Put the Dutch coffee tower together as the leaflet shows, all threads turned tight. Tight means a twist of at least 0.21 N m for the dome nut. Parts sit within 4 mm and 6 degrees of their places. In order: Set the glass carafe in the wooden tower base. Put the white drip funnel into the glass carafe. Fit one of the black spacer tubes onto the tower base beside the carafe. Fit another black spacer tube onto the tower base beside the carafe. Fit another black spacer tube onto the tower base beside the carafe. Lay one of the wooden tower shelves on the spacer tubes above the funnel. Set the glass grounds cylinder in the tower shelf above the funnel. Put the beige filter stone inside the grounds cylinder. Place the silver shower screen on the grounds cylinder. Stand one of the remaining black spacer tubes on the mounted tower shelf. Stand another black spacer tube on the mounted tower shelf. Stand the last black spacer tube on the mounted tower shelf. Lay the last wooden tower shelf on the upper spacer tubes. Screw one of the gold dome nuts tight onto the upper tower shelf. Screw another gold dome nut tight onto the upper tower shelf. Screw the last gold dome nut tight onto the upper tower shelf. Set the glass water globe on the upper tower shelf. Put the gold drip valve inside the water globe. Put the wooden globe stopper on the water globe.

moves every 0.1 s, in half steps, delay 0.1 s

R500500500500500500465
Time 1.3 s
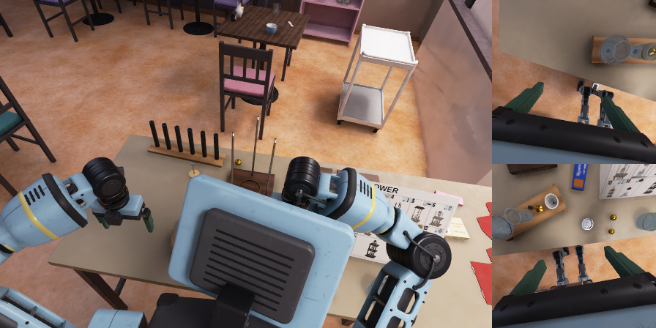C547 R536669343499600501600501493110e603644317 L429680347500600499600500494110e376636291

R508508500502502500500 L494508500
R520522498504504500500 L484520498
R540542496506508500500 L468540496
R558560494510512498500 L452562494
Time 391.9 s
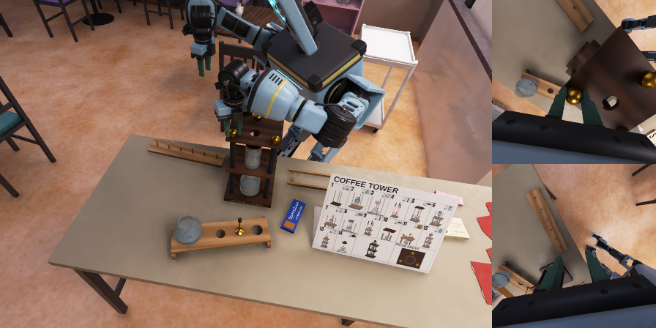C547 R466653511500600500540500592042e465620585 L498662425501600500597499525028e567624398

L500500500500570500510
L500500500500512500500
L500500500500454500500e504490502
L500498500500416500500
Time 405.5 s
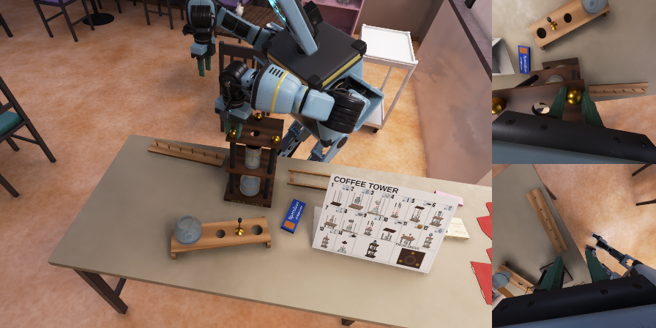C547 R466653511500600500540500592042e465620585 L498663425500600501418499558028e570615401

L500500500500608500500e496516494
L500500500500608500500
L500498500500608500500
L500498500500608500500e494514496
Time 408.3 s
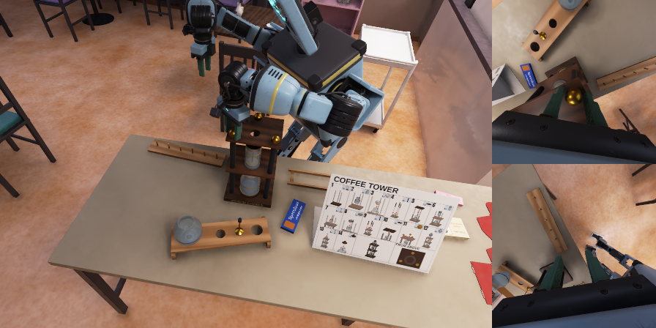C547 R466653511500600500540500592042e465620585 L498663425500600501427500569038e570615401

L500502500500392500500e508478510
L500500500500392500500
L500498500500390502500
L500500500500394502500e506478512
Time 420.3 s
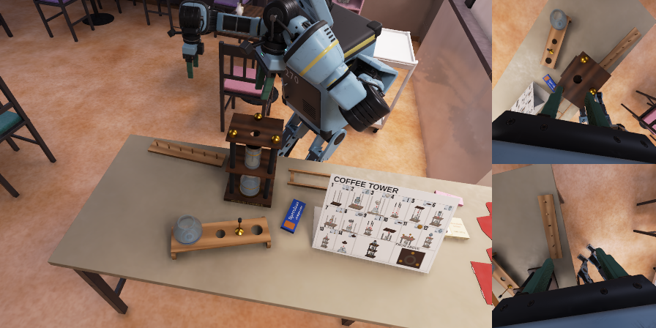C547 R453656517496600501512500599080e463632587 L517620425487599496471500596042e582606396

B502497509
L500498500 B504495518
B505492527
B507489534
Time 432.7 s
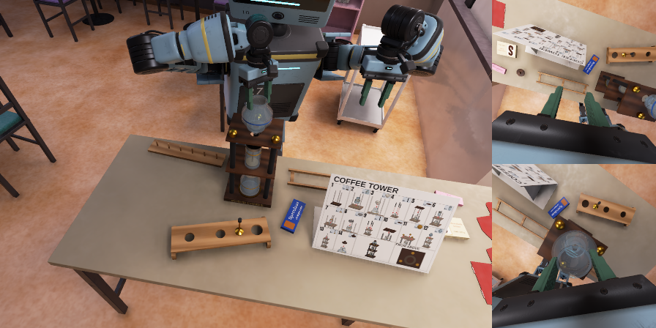C547 R518632430508599489419500441057e438597434 L598620416498599486401500510042e649606465

R500508500
R500506500
R500504500
hold
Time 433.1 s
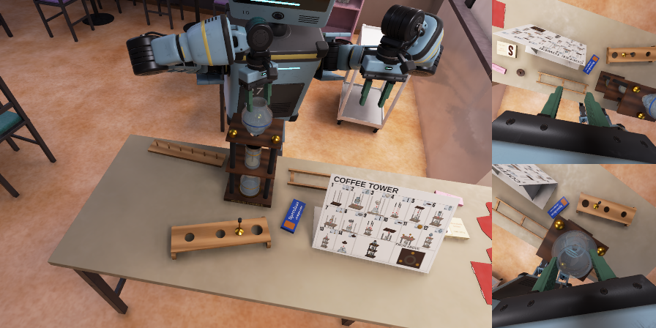C547 R517634430508599488419500441057e438598434 L598620416498599486401500510042e649606465

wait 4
R498498500
hold
hold
hold
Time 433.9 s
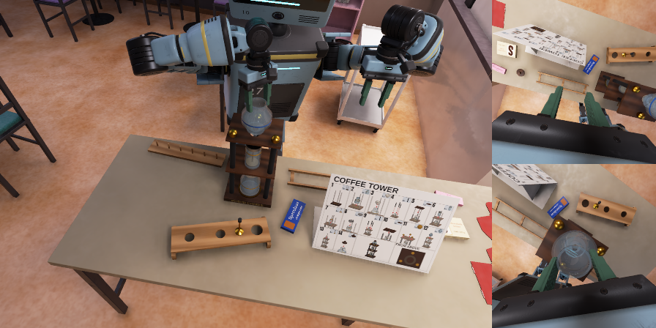C547 R517634430508599489419500441058e438598434 L598620416498599486401500510042e649606465

R500500502
R500504502
R500510500
R500514500
R500514500
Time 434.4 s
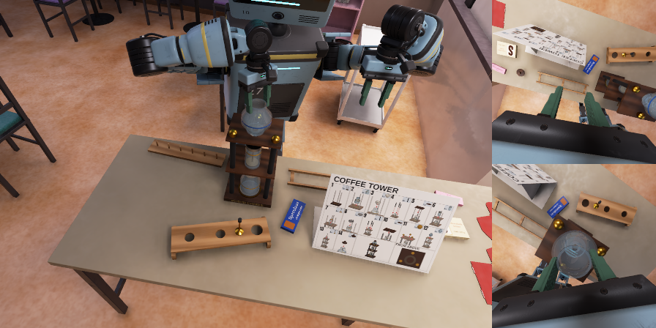C547 R517636430508599488419500441058e438599433 L598620416498599486401500510042e649606465

R500514500
R500510500
R500506500500500500515
hold
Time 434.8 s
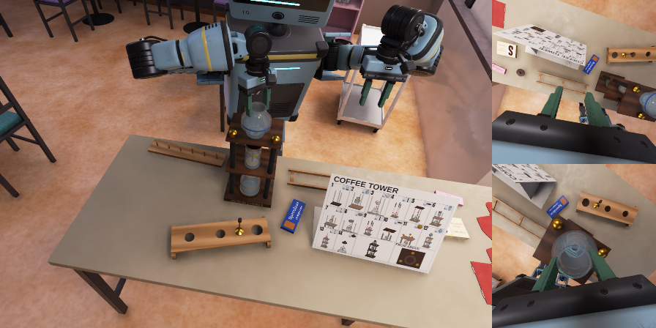C547 R517639430508599488419500441058e437600433 L598620416498599486401500510042e649606465

hold
hold
R500502500
hold
hold
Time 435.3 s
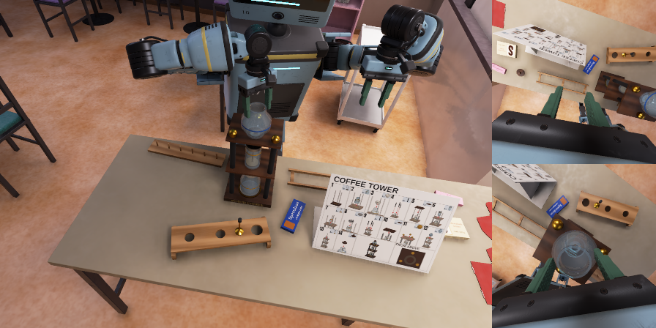C547 R517639430508599488419500441073e437601433 L598620416498599486401500510042e649606465

hold
R500486500e502488506
R500470498
R504462484
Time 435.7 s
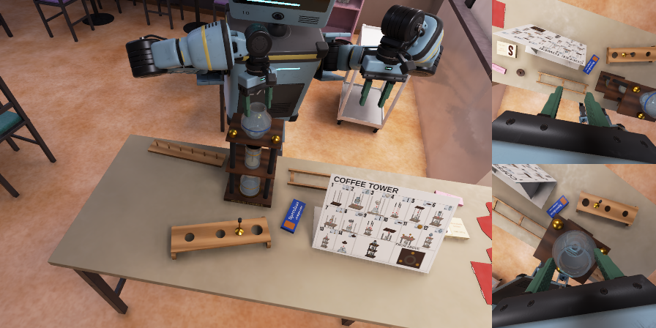C547 R517637430508599489419500441073e437600433 L598620416498599487401500510042e649606464

R508464466500502500500
R510482440502506500500
R513506418502506502500e522508486
R509530414500506502500
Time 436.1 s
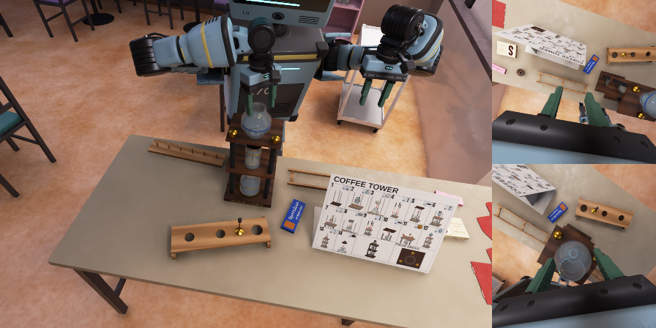C547 R519631420508599490418500443073e440598432 L598620416498599486401500510042e649606464

R505544420500508500462
R496564432502508500500
R488574442500506500500
R482584450500506500500
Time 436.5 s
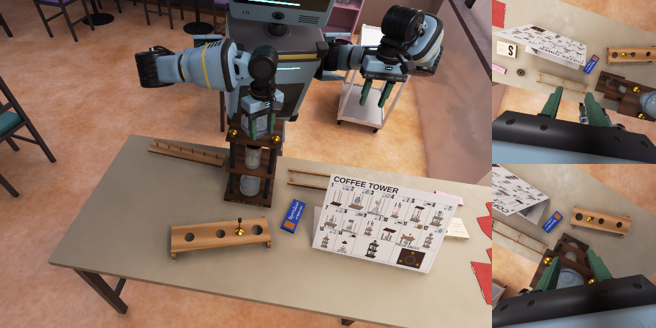C547 R519643403506599491415500448044e443604428 L598620416498599486401500510042e649606464

R480592454500506500500e488542490
R480594456500508500500e484540494
R480594458500508500500
R480594460500506500500
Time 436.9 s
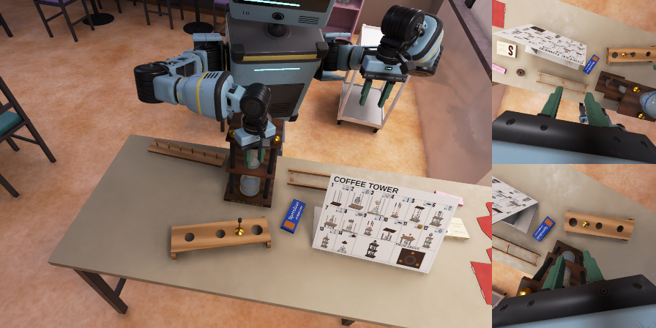C547 R515663393505599491412500452035e440614426 L598620416498599486401500510042e649606464

R478596460500506500500
R478594462502506500500
R478594466502504500500
R478592468500504502500
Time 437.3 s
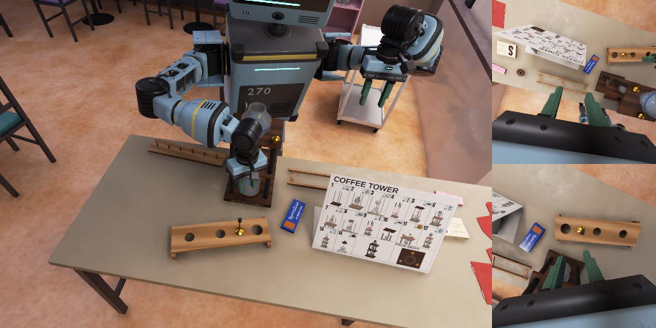C547 R510684384504600492410501456035e439625424 L598620416498599486401500510042e649606464

R480586470500506502500e504534496
R486564478
R492538486500502500500
R496516492
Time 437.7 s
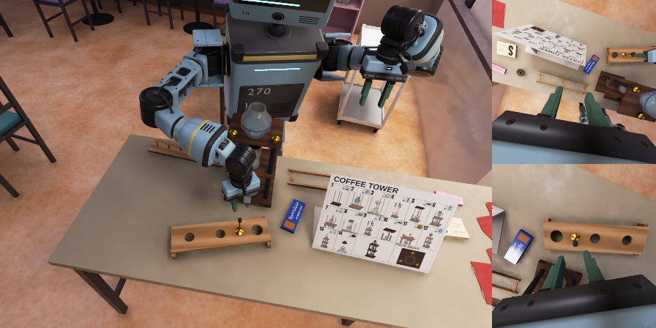C547 R506701378503600492409500459035e440634423 L598620416498599486401500510042e649606464

R498506498
hold
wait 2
R500508500
R500518498
